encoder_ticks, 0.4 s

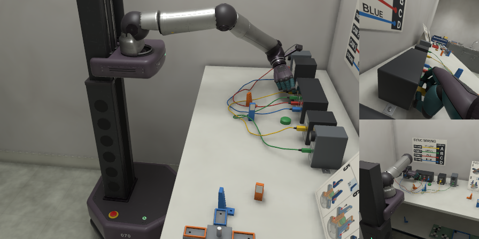R joints -1 84 45 56 75 -90 -24, 714 57 38, 40 -25 -88, -2 -96 26, 3, tips 17 33 107, 19 58 109, 7 45 63, -10 43 56, -22 42 51. Torso joints 716. Base. Camera 478 -1340 718, -16 85 -51, 99 17 -3
2035,2999,2556,2689,2896,1029,1778,3,17,33,107,19,58,109,7,45,63,-10,43,56,-22,42,51,716,0,0,2048

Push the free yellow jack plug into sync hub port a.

2036,2996,2557,2693,2899,1024,1783,12,16,27,107,17,66,109,7,44,66,-10,42,58,-21,41,52,716,0,0,2048
